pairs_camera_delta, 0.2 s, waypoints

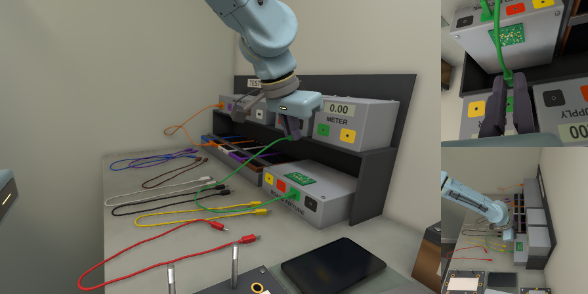R 145 -31 474, 35 82 45, -45 -27 85, 9. Base. Camera 275, 2 -96 -28

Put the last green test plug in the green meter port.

position x=+24 y=-11 z=-3 rotation rx=+0.0 ry=+0.5 rz=+0.1 grip=-9 | base forward=+0 left=+0 turn_left=+0.0
